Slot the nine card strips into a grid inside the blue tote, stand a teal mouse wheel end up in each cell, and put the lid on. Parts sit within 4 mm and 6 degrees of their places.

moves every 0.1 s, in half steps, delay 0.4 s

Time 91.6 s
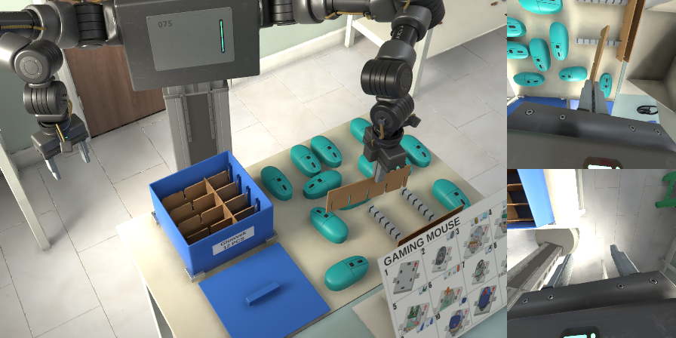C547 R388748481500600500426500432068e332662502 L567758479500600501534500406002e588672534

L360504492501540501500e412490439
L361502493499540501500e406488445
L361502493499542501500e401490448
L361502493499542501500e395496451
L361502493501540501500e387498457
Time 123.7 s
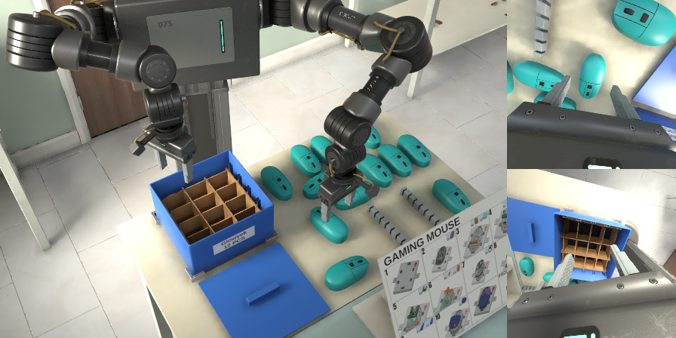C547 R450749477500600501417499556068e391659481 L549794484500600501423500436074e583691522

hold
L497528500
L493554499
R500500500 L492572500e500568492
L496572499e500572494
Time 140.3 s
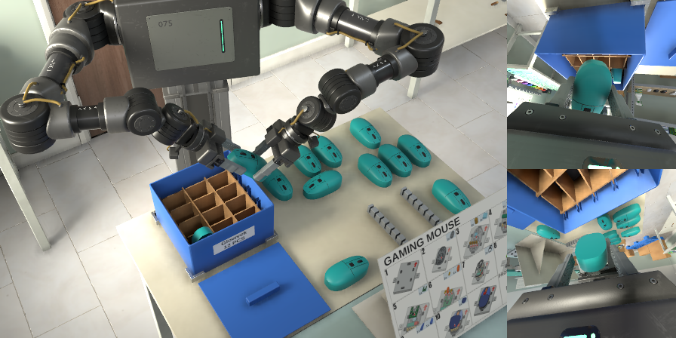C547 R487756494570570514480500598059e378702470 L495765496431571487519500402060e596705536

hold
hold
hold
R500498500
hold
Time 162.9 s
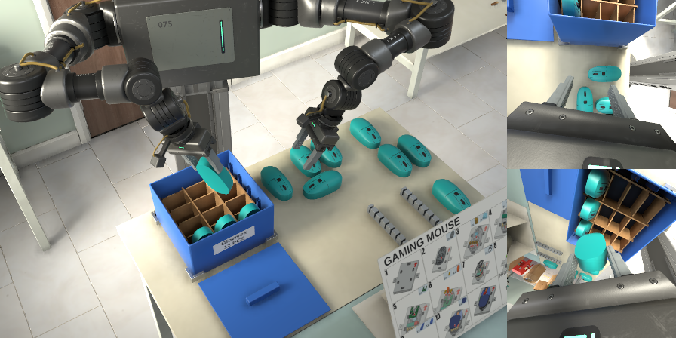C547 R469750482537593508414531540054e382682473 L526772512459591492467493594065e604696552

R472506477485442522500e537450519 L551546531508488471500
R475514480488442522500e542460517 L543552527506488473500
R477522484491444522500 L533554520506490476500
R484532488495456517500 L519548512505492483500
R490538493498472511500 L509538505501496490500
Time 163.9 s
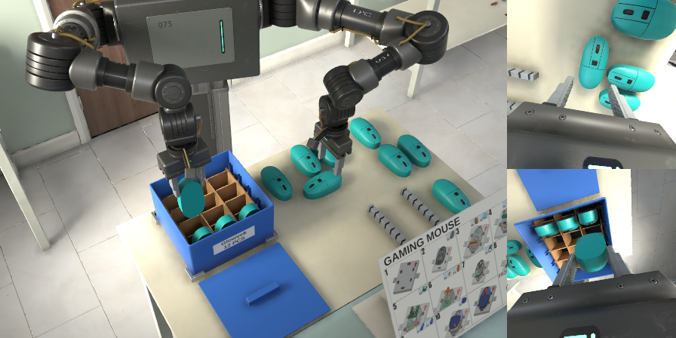C547 R457757472500600501414501449054e399667478 L548794525499600500448499586065e600701544

R501524501501500501500 L500510500
R499548504 L500522500501500499500
R499564504503500503500 L500534500
R497564503 L499538499
R500562500 L499540499
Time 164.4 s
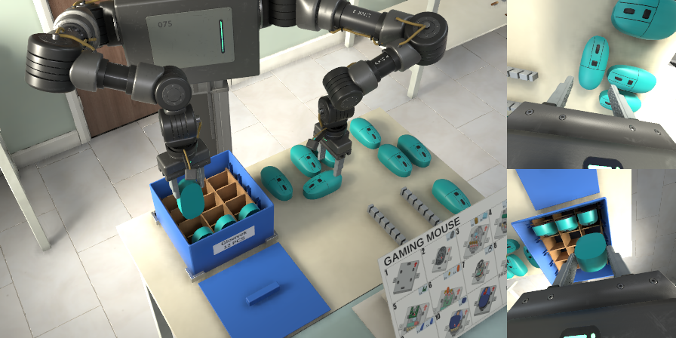C547 R457759472500600500415500448054e399668477 L548795525500600500448500586065e600702543

R500560500 L499538501
R501562499 L500538503
R503564497 L500534500
R501560496e515536495 L500530500
R500554497e514532497 L500524500
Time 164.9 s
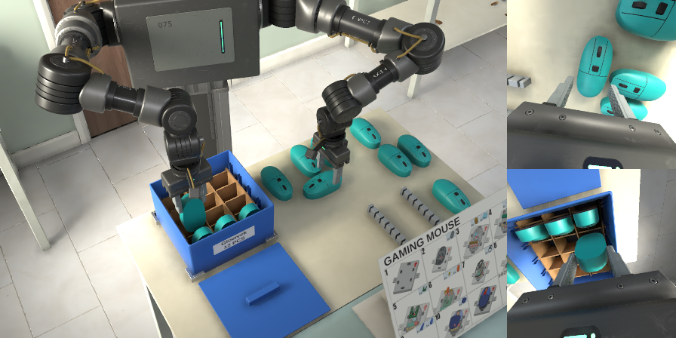C547 R457773473498600502415500448054e402678474 L548803525500600501448500586065e599708541

R500540500e508528497 L500526500
R501530501 L500532500
R503516497 L500532500
L501532501
hold
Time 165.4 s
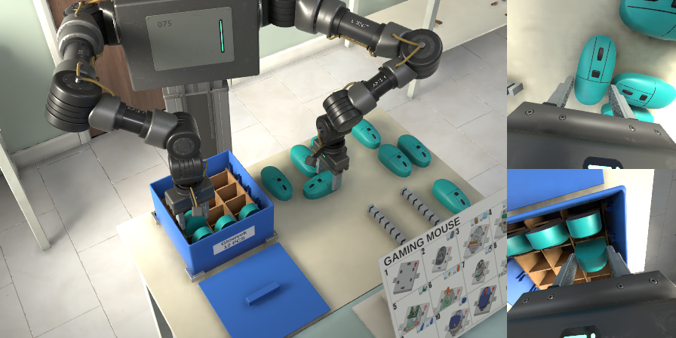C547 R457788472498600502415500448054e405689472 L548810525500600501449499586064e599713542

hold
hold
hold
hold
hold
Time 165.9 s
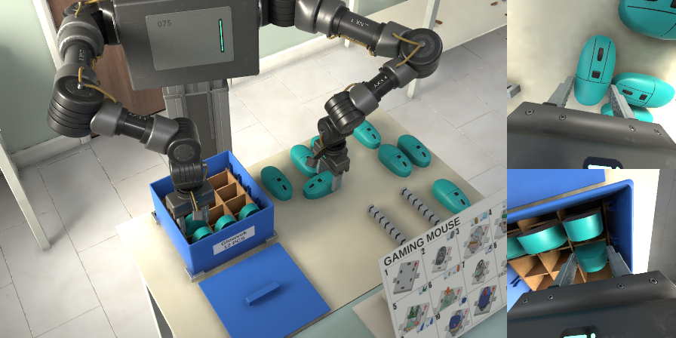C547 R457792472499600502415500448054e405692472 L548810525498600504449496586064e599713542

R503498497
hold
hold
R504500498
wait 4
R501502499499500501510
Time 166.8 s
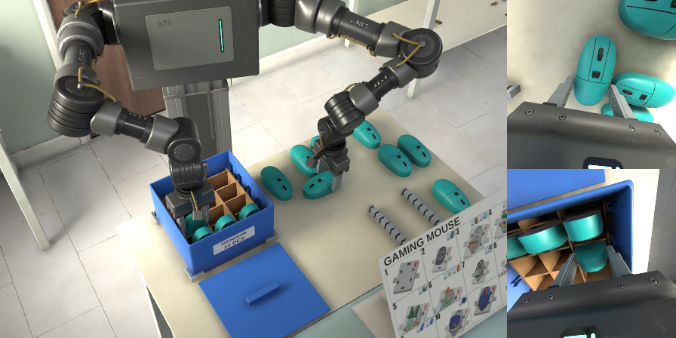C547 R457792472499600502415500448054e405692472 L548810525498600504449496586064e599713542

R501502499499500501504
R503496497 L501522501
R503482497 L500494503e497492492
R503464497 L500462503493492496500
R500444500 L503424503493478496500
R499432501500504500500 L512410511496462496500
R497434503500520500500 L532422522497448497500
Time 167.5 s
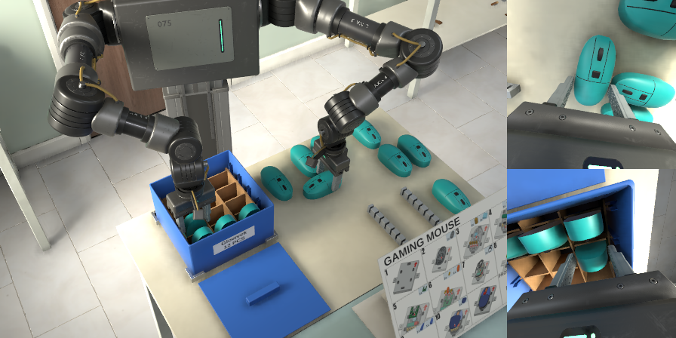C547 R457792472498600501415499448058e406692472 L548810525498600503449496586064e599713542

R499442501500536500500 L556446531499440499500
R500450500500546500500 L575472537499436499500
R501452501500550500510 L580488540499436499500e536492611
R496452504499550501500 L583496543499436499500e531502619
R492452506499550501500e491456513 L581496543499436499500
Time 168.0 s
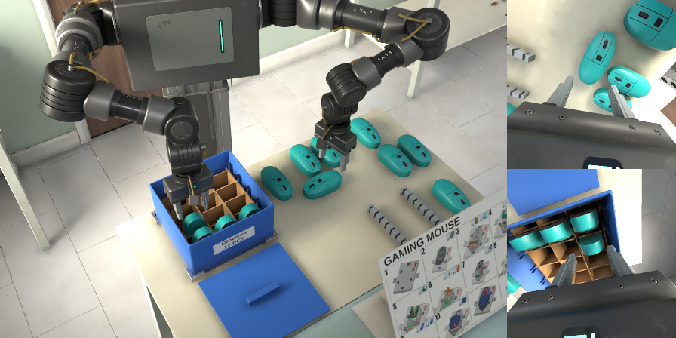C547 R457777472498600501410499456058e403683473 L552793528500600499426500568065e602702547

R489454509500550500500e488450516 L581496543499438499500
R488452510500550500500e482456513 L582496541499438499500
R485456510500550500500e478470509 L583498543499438499500
R483456512500550500500e481460515 L582502541497436500500
R483456512499550499500e481454518 L579514539497436500500
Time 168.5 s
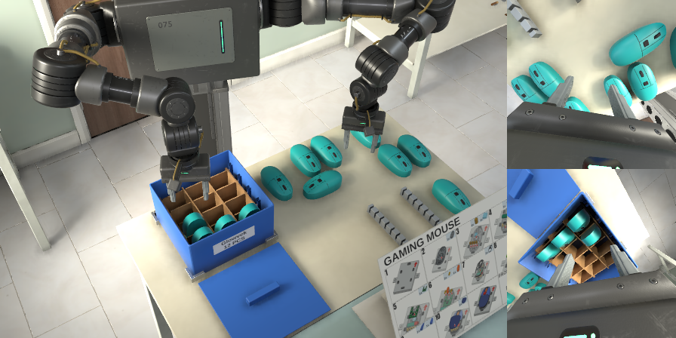C547 R456765473499600501400499497068e400675475 L572790539501600498402501518065e611701577

R483458515500548500500e479462516 L570530536497442500500
R486464512500540500500 L549546524499456499500
R490474507500530500500 L526548511499470499500
R493486502500516500500 L510530501
L503510500500496500500
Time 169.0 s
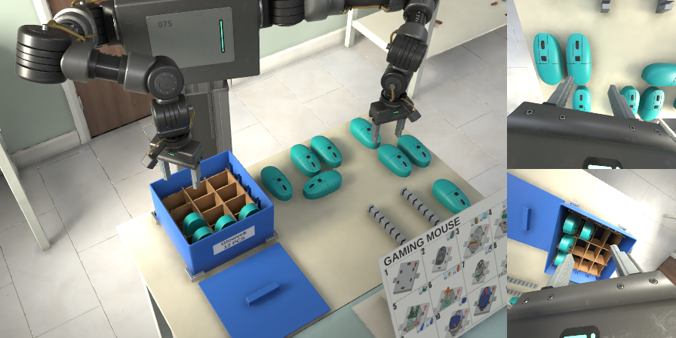C547 R452753476500600500409500541068e395664479 L592791549501600497407500463065e611707604

hold
hold
hold
hold
L499500499
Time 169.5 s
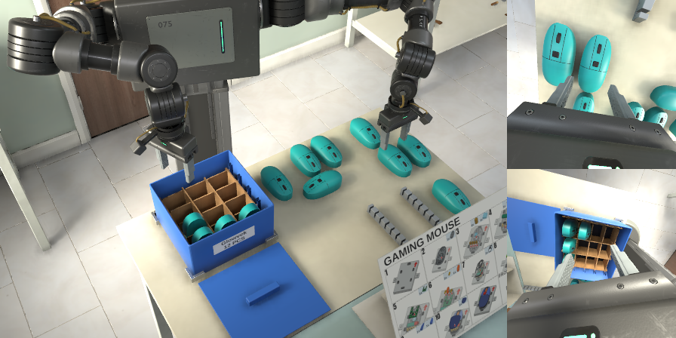C547 R451748477500600500417500556068e392660481 L598799552502600497415500447065e610709609

R497502500 L497500497
hold
hold
hold
L503520497504500501500
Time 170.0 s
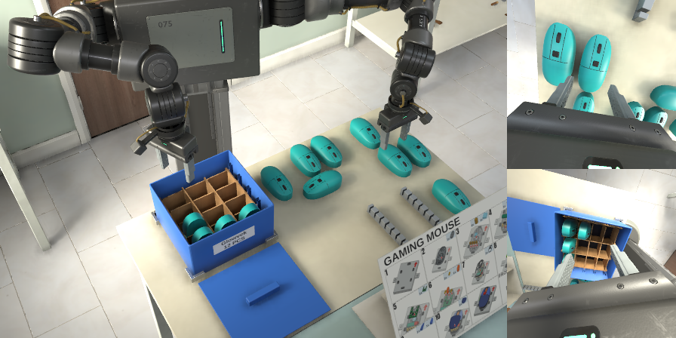C547 R451748477500600500417500556068e392660480 L598799552502600497415500447065e610709609

L505540494507502504500
L506556497507502504500
L503558497
L500552500
L499538501
L500520503
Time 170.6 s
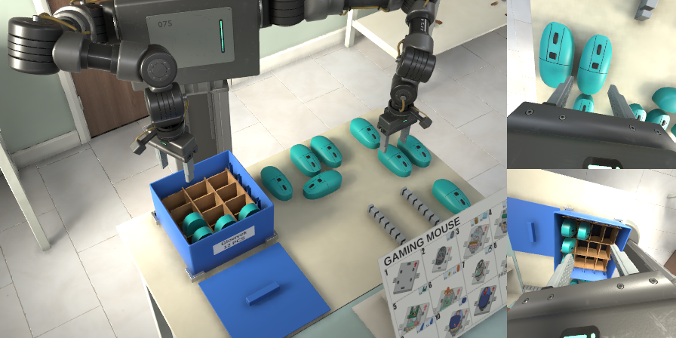C547 R450748477500600500417500556068e392660480 L598803551501600499415500447065e611708604

L500506500
hold
hold
L500500500500500500460
L500500500500500500460
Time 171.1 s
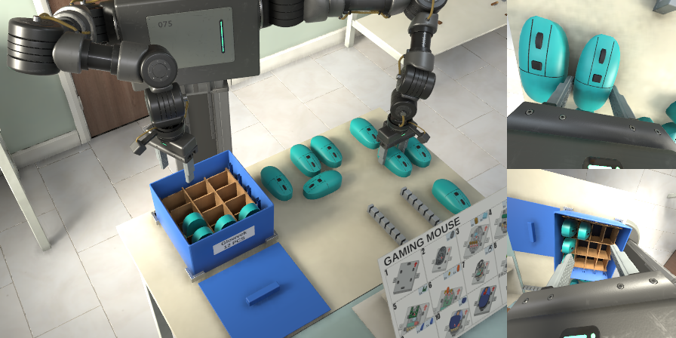C547 R451749477500600500417500556068e392660480 L598814551500600501415500448065e612708598

L500500500500500500460
L499500501500500500490
R503500503500504497500 L500484500500500500490
R509498505501508493500 L500454500500500500490
R513498509502512489500 L493422496499508501500
R519496512502516486500 L484402493497522509500
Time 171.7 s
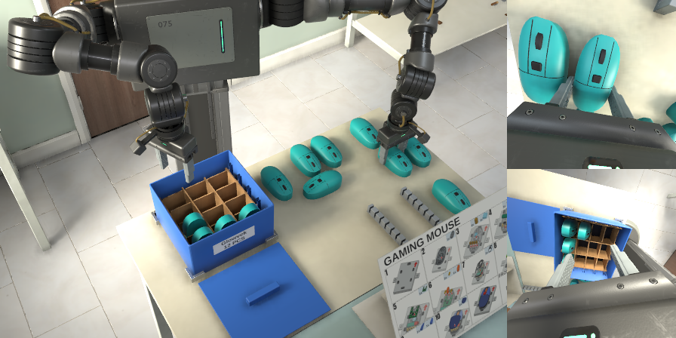C547 R450749477500600500417500556068e392660480 L598814551500600501415500448060e612708598

R522496515505518483500 L464402483496536513500
R525496515506520481500 L440420468495544517500
R526496513508520480500 L416442455494550519500
R527496512508520480500 L401460445491552522500
R526496513508520480500 L395470445488552522500
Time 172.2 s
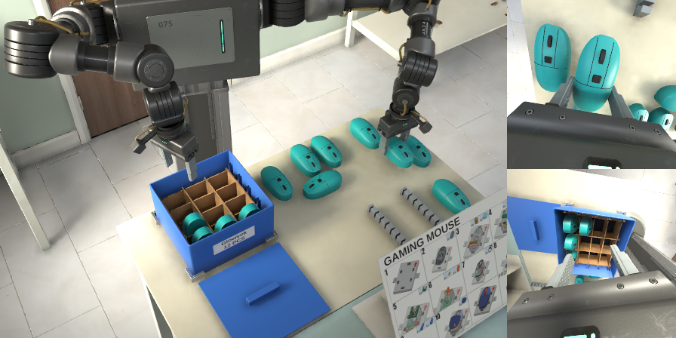C547 R453748479507600501422504562068e389662480 L597801550498600499411498454060e611708604

R526496516508520480500 L392474445486552520500
R527494518511520480500 L394474444484552520500
R526494516511520480500 L394474444481552520500
R526494516511520480500 L394474444478550521500
R525494515512520481500 L395474445477550519500
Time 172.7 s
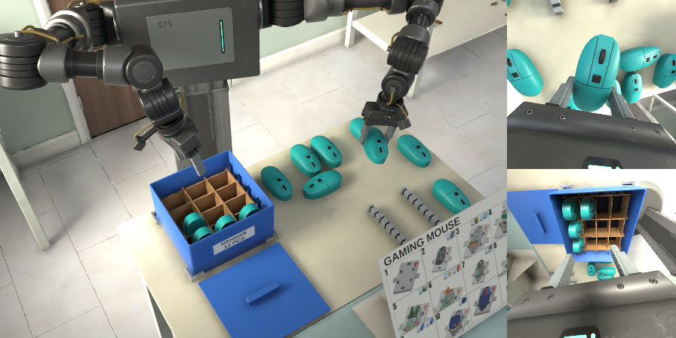C547 R459747482522597505434511574068e383667477 L580787541483599497402483489060e612705596

R527494515512518481500 L395472445477548519500
R526494516512518481500 L395472445475548518500
R527494515515518481500 L394472444472548518500
R526494516515518481500e483526495 L392474445471546519500e479496423
R526496513515518481500 L394472444469544518500
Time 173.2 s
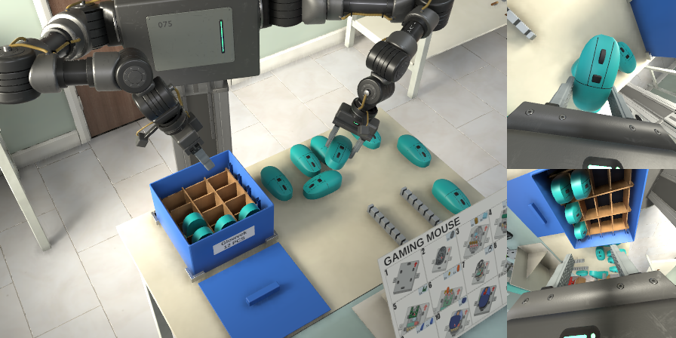C547 R467746487541591508453514587068e377674476 L551780525464593493413469540060e611702578

R526498513515516481500 L395472445467544518500
R524502512516516483500 L395472445465542517500
R523504511515514484500 L394472444464542518500
R519506506512512487500 L398472445464540515500e461510425
R513506504510508490500 L405474449465536514500e461508430
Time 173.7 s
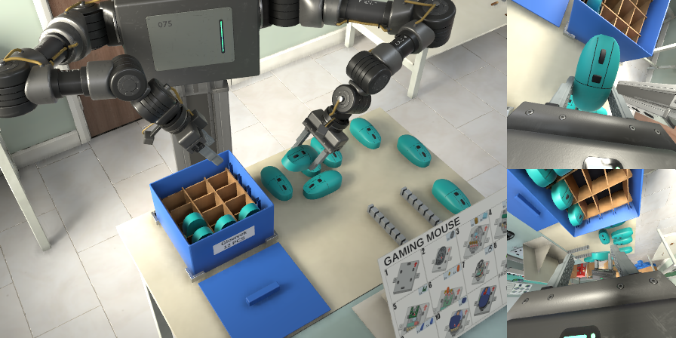C547 R474744490556582511469509595068e373681474 L525774511448585490442473577060e607701558

R509504503507506493500 L430480464473526511500e470506450
L463488481485512508500
hold
hold
hold
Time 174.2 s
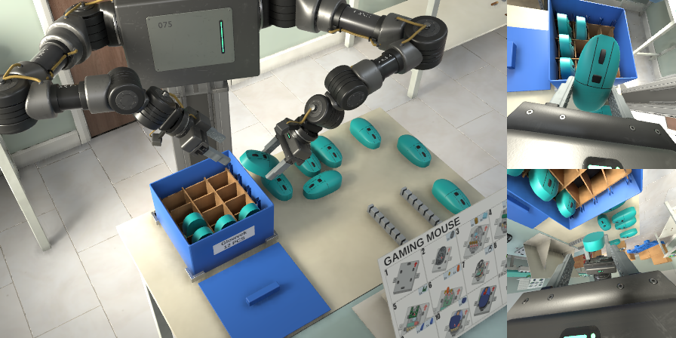C547 R479745492567574513480501598068e371690473 L502768499435575488473492596060e598703539

hold
hold
R497500500
R499498501
R499498501
